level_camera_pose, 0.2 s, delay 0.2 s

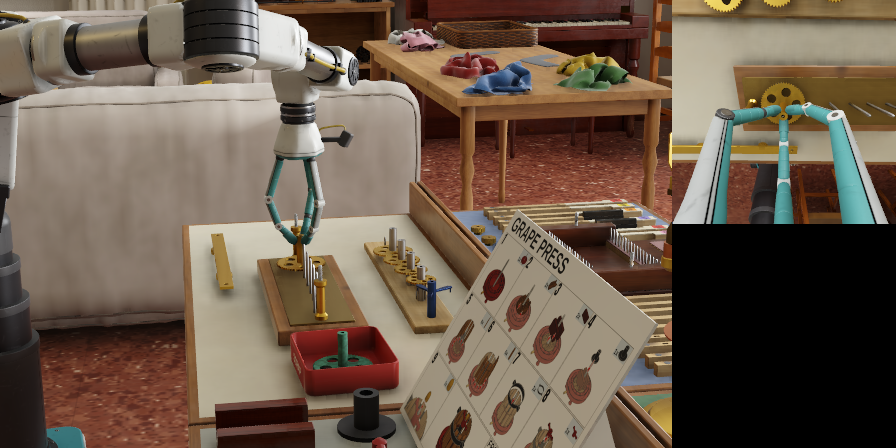R -69 525 1866, 0 100 0, -36 0 -93, 9, tips 0 -12 199, 8 4 200, -10 6 199. Camera 616, 0 26 97, 100 2 0
R483631717500600500464500407009t500500500i500500500m500500500

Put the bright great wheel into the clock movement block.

R483632716500600500464500407015t500497500i503502500m497502500
